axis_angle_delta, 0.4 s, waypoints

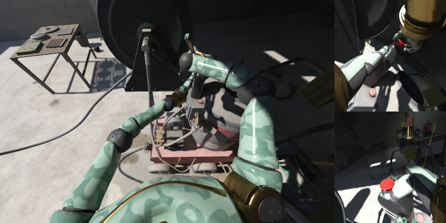R 572 -315 1056, 82 -27 -50, -31 -95 0, 33, tips 13 16 104, 18 62 105, 4 63 105. L 473 -278 988, -13 -99 -6, -99 12 8, 25, tips 47 -87 62, 22 -121 81, 4 -129 85. Head -14 54. Camera 130 -22 1341, 56 -14 -82, -25 -97 0

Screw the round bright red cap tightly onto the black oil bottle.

right position: -0.1 0.1 0.1; rotation: -0.05 -0.06 1.00 1.7; gripper: 4.3; thumb: 0.0 -0.5 0.0; index: 0.0 0.5 0.0; middle: 0.0 0.6 0.0
left position: 0.2 0.2 0.0; rotation: 0.42 -0.05 -0.91 0.5; gripper: 2.5; thumb: 0.1 0.0 0.0; index: 0.0 -0.1 0.0; middle: 0.0 0.1 0.0
